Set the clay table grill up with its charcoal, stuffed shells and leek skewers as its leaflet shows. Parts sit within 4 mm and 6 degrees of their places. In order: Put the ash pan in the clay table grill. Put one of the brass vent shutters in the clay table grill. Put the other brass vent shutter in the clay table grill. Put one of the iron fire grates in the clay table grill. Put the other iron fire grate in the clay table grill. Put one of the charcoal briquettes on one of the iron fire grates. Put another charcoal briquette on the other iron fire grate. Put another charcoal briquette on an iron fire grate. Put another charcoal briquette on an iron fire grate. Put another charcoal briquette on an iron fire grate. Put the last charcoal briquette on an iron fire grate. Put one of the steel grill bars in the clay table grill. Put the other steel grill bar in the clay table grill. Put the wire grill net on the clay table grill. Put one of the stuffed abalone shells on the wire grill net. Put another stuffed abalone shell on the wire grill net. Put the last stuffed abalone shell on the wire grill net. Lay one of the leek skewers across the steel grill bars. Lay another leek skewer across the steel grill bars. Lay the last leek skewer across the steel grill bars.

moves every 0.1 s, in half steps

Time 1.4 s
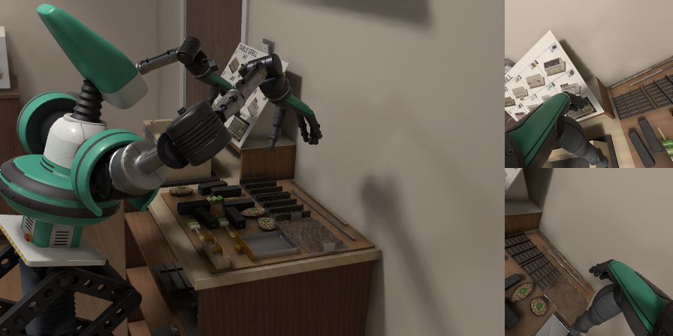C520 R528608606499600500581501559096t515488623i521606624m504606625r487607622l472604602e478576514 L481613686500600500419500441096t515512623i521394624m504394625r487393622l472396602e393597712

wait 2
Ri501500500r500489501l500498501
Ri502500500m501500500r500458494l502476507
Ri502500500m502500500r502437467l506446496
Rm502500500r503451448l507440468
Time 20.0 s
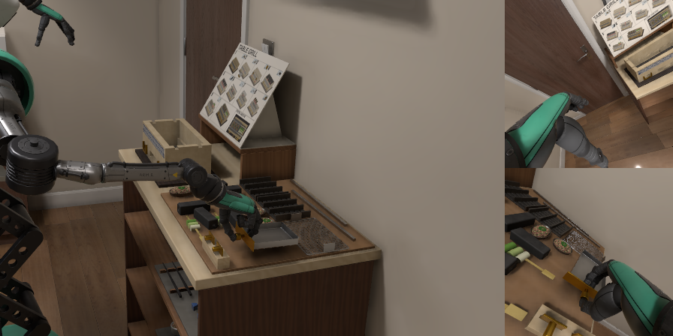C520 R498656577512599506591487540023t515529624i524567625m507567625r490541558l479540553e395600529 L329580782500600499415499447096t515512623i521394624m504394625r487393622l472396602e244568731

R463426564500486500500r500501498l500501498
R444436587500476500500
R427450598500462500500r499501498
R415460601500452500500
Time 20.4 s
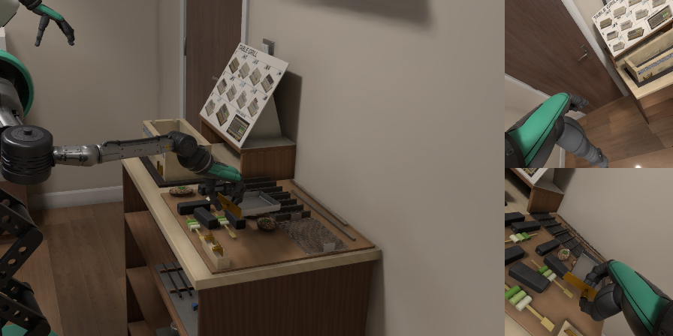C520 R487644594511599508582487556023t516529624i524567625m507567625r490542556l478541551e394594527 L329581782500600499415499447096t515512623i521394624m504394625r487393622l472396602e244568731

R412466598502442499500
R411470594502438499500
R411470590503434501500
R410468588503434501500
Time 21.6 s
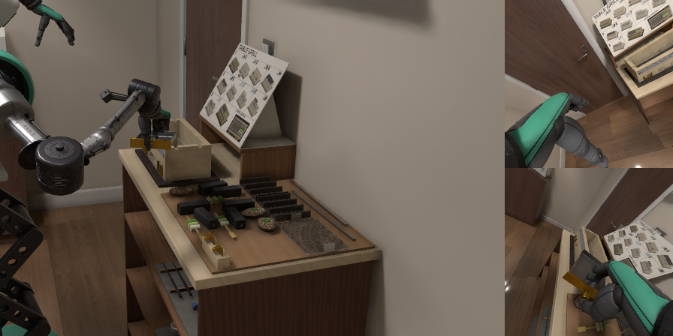C520 R434625647499599515505485599023t515529624i524567625m507567625r490542556l478541551e405605541 L329581782500600499415499447096t515512623i521394624m504394625r487393622l472396602e244568731

R408478604502526499500
R408486604502538499500
R409492606504548499500
R409500606504554499500
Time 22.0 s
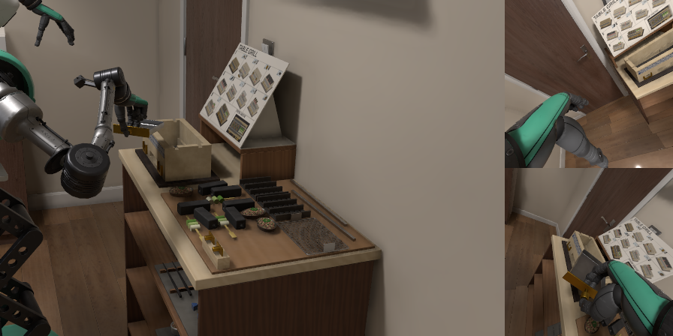C520 R413623670505599515532484593023t516529624i524567625m507567625r490542556l478541551e413614560 L329580782500600500415499447096t515512623i521394624m504394625r487393622l472396602e244568731

R409510606504560499500
R412520602502564499500
R417536600502566499500
R426550594501566497500
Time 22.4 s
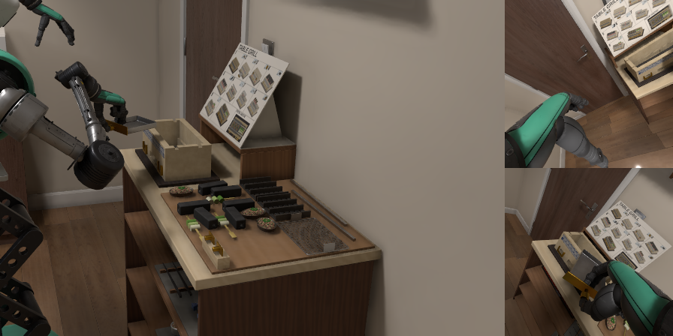C520 R397627690511599513568483571023t516529624i524567625m507567625r490542556l478541551e411623595 L329581782500600499415499447096t515512623i521394624m504394625r487393622l472396602e244568731

R434570589501564497500
R447588582501560497500
R462604571501550497500e430522582
R478614558499538498500e449512555
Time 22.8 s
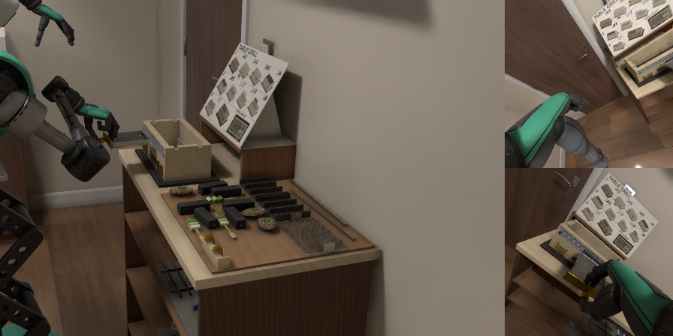C520 R387644706517598509589481541023t516529624i524567625m507567625r490542556l478541551e397628619 L329581782500600499415499447096t515512623i521394624m504394625r487393622l472396602e244568731

R491604542499526498500e476496536
R500578526500514500500e496486523
R503548514500506500500e504488511
Re503496503
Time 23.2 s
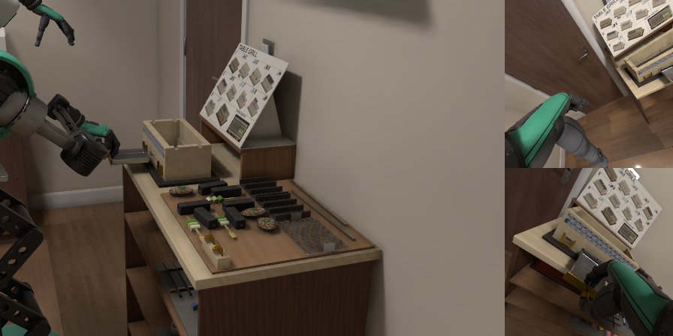C520 R386659711518598507593481532023t516529624i524567625m507567625r490542556l478541551e394627625 L329581782500600499415499447096t515512623i521394624m504394625r487393622l472396602e244568731

hold
hold
hold
R504502500e504494500
R507504501e510488503
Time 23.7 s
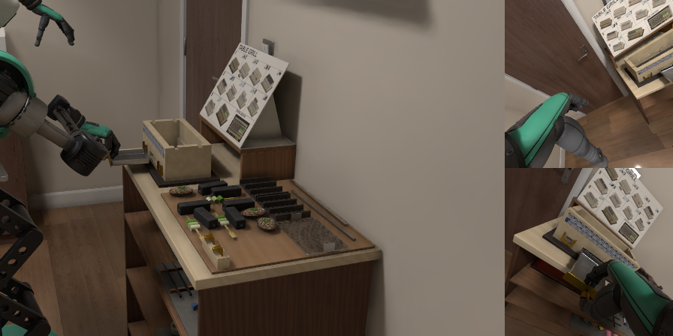C520 R386659711518598507593481532023t516529624i524567625m507567625r490542556l478541551e395626625 L329581782500600499415499447096t515512623i521394624m504394625r487393622l472396602e244568731

R514504503500502500500e514486503
R516506502e514486503
R515504505e514486503
R510502503e512486502
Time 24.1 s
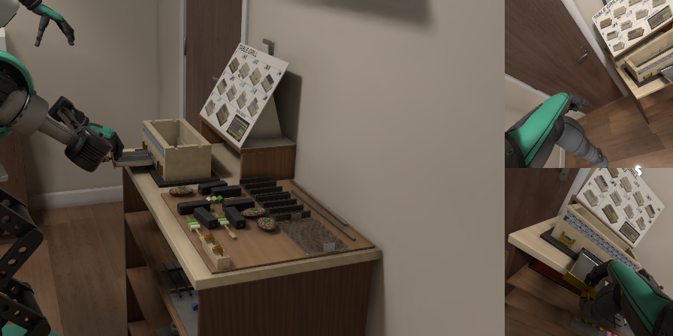C520 R389660712518598506593481531023t516529624i524567625m507567625r490542556l478541551e397624625 L329581782500600499415499447096t515512623i521394624m504394625r487393622l472396602e244568731

Re507492501
R502500499500500500500
hold
hold
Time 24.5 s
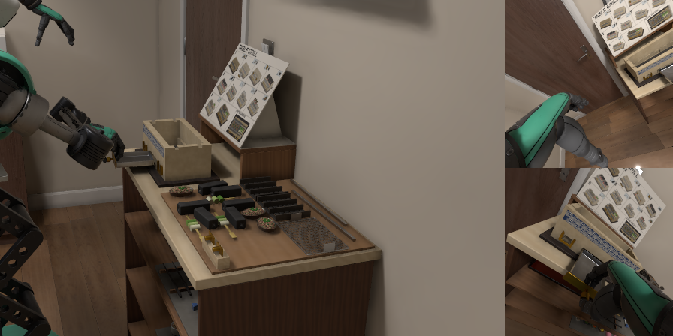C520 R390661712517598506593482532023t516529624i524567625m507567625r490542556l478541551e398623625 L329581782500600499415499447096t515512623i521394624m504394625r487393622l472396602e244568731

Rt501516495i499491497r500501500l500501499
R500498500
R505498502498500501500e508488503
R509498505e511482506
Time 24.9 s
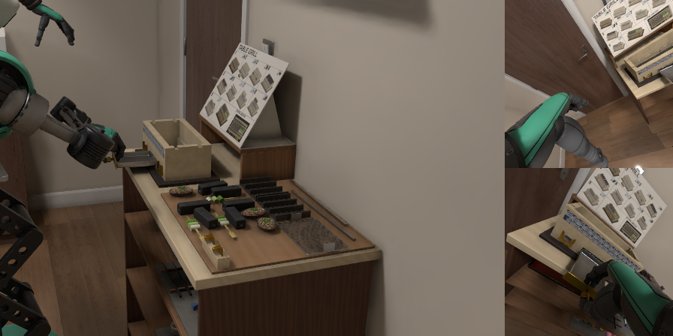C520 R391661713517598505593482532023t515529624i524567625m507567625r490543556l478542551e399622625 L329581782500600499415499447096t515512623i521394624m504394625r487393622l472396602e244568731

R509496507e511480506
R507498506500498500500e509486505
R507496506
R508498503500498500500
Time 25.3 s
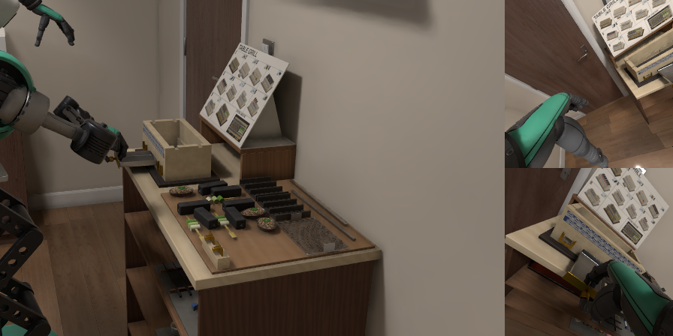C520 R392660714517598505593483532023t515529624i524567625m507567625r490543556l478542550e400619627 L329581782500600499415499447096t515512623i521394624m504394625r487393622l472396602e244568731

R509498501500498500500
R508498499
R504498500
hold
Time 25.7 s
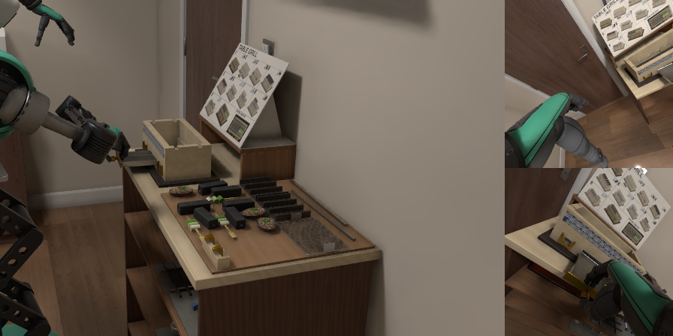C520 R393660714516599505593483533023t515529624i524567625m507567625r490543556l478542550e401619626 L329581782500600499415499447096t515512623i521394624m504394625r487393622l472396602e244568731

hold
hold
R504498499500498500500
R510498498500496500500
R522498500502494499500
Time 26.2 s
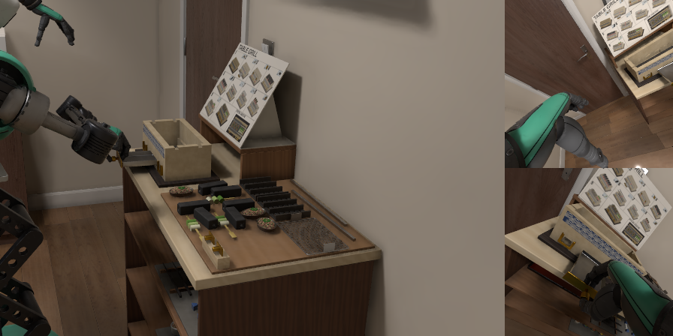C520 R394660714516599505592483534023t515529624i524567625m507567625r490543556l478542550e402619626 L329581782500600499415499447096t515512623i521394624m504394625r487393622l472396602e244568731

R532498504502494499500
R540498510
R546498514500498500500
R549500515
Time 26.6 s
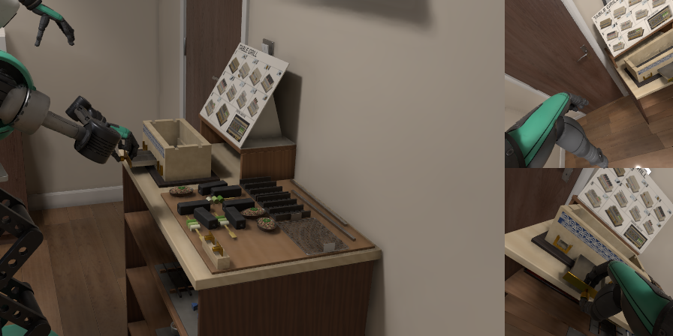C520 R402660716516599506591483537023t515529624i524567625m507567625r490543556l478542550e404617624 L329581782500600499415499447096t515512623i521394624m504394625r487393622l472396602e244568731

R547500516
R538498515
R526498511501498497500e505488502
R513498506t502515496i498491498m499490496
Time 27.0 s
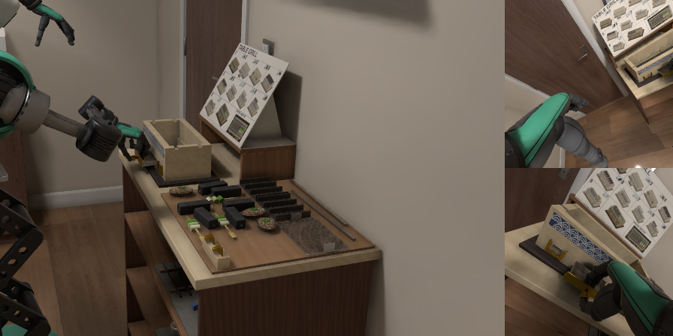C520 R409661719516599506591483538023t515529624i524567625m507567625r490543556l478542550e405616624 L329581782500600499415499447096t515512623i521394624m504394625r487393622l472396602e244568731

R504498500
hold
hold
hold
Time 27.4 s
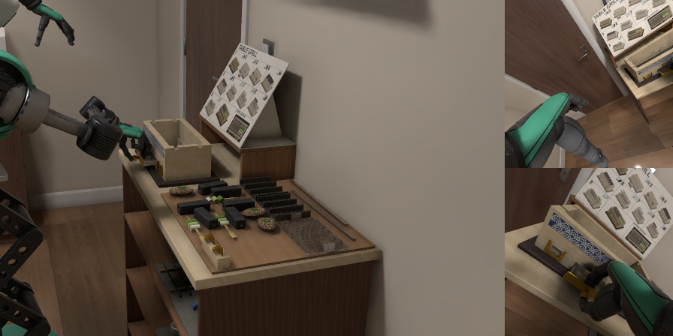C520 R410661719516598506591483538023t516529624i523567625m506567625r490543556l478542550e405615624 L329581782500600499415499447096t515512623i521394624m504394625r487393622l472396602e244568731

R500500500500500500500t500508498i500495499m500495498
Rt500501500i500501500m500499500
Rt500499500m500501500
Rt500499500i500502500m500502500
Ri500501500
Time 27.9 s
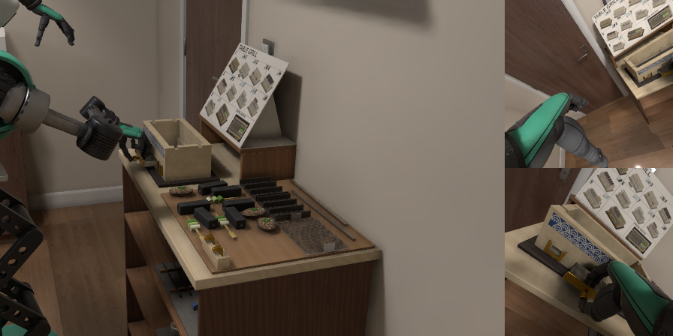C520 R410661719516598506591483538027t516526624i523569625m506569626r490543556l478542550e405615624 L329581782500600499415499447096t515512623i521394624m504394625r487393622l472396602e244568731

hold
R499492498i500499500
R499482498
R492474497501500497500
R476472494505500491500i500499500
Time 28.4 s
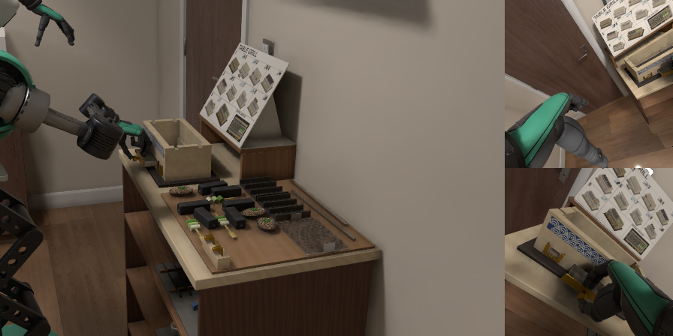C520 R410658719517598506591482538027t516527624i523569625m506569626r490543556l478542550e406615624 L329581782500600499415499447096t515512623i521394624m504394625r487393622l472396602e244568731

R456482492509500484500t500499500r500499502l500499502
R439496488510502477500t500498500i500501500r500499504l500499503
R439516488509502479500l501498506e481514512
R458534491507500484500r500499506l501499503
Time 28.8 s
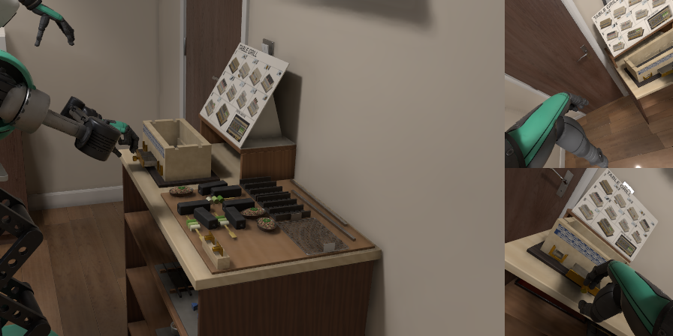C520 R400656717529595512588468536029t515525624i523569625m506569626r490542559l478541554e403617625 L329581782500600499415499447096t515512623i521394624m504394625r487393622l472396602e244568731

R486538497503500492500l501498503
R508528503r500499505l501499503
R523514508r500500502
R530506511r500500502
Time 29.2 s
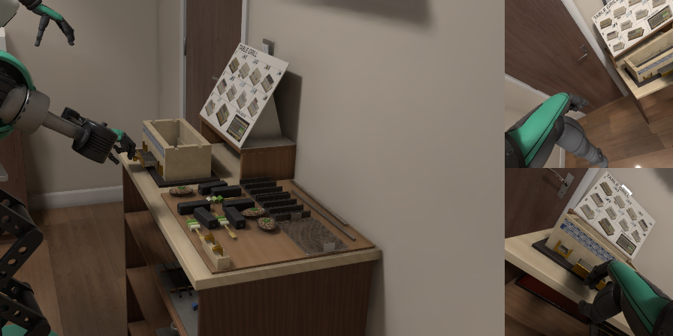C520 R400662717533593514587464535029t515525624i523569625m506568625r490540565l479539558e402618625 L329581782500600499415499447096t515512623i521394624m504394625r487393622l472396602e244568731

R533502513l500500501
R536500514l500500501
R533500513m500502500
R525500509
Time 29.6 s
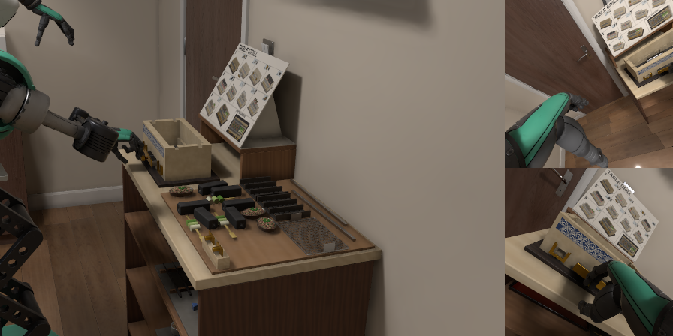C520 R406662720533593514587464535028t515525624i523569625m506568625r490540566l479539559e402617626 L329581782500600499415499447096t515512623i521394624m504394625r487393622l472396602e244568731

R517500506
R510500504
hold
Rm500502501
